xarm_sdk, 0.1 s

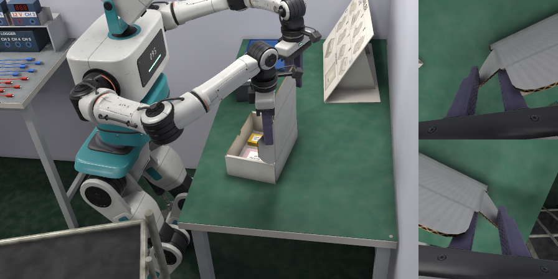R 530 -157 190, 1 2 -100, 18 -98 -2, 31. L 558 98 190, 0 -2 -100, -40 -92 2, 31. Base. Camera 814 -1303 1118, -29 73 -61, 95 28 -12
right.set_servo_cartesian([530.4, -156.5, 190.0, -178.8, -0.6, 10.6])
right.set_gripper_position(209)
left.set_servo_cartesian([558.2, 98.3, 190.3, 178.9, -0.6, -23.4])
left.set_gripper_position(205)
base.move(0.0, 0.0, 0.0)

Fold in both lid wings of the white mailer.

right.set_servo_cartesian([521.2, -158.0, 189.9, -177.8, -0.3, 0.1])
right.set_gripper_position(142)
left.set_servo_cartesian([549.6, 102.2, 190.3, 178.0, -0.2, -12.4])
left.set_gripper_position(146)
